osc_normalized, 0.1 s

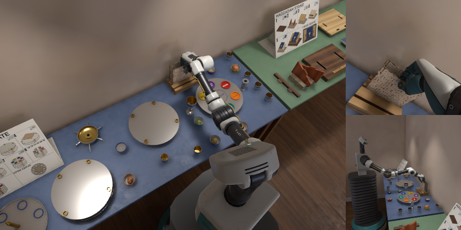R 703 -489 170, 30 -6 -95, 94 -15 31, 0, tips 15 38 124, 21 53 125, 5 53 125, -13 53 123, -28 51 110. Base. Camera 4 265 1268, 38 -37 -85, -67 -74 2

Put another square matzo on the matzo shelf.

[-0.002, 0.002, 0.006, 0.001, 0.008, 0.002, 1.00, 0.000, 0.000, 0.000, 0.000, 0.000, 0.000, 0.000, 0.000, 0.000, 0.000, 0.000, 0.000, 0.000, 0.000, 0.000, 0.000, 0.000, 0.000]
